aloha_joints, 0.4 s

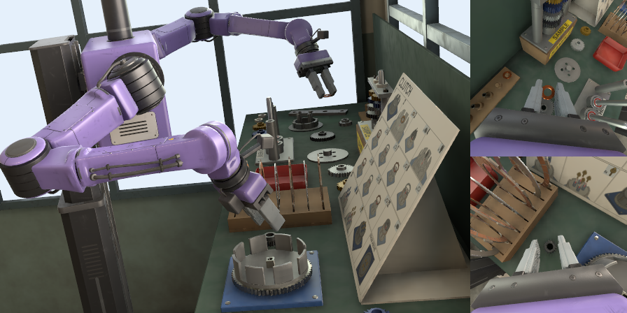R joints 109 147 71 130 71 84 -72, 271 -485 871, 46 26 -85, 50 -87 0, 38. L joints 105 43 70 90 115 57 -63, 582 82 964, 14 -64 -75, -98 -21 0, 27. Torso joints 704. Base. Camera 84 -1526 1341, 13 94 -30, 98 -17 -13
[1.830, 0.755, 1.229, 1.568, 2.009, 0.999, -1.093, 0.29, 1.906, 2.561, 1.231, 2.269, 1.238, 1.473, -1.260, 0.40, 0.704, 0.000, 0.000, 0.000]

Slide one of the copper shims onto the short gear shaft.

[1.804, 0.736, 1.274, 1.515, 2.056, 1.287, -1.543, 0.00, 1.906, 2.562, 1.231, 2.269, 1.238, 1.473, -1.261, 0.40, 0.704, 0.000, 0.000, 0.000]
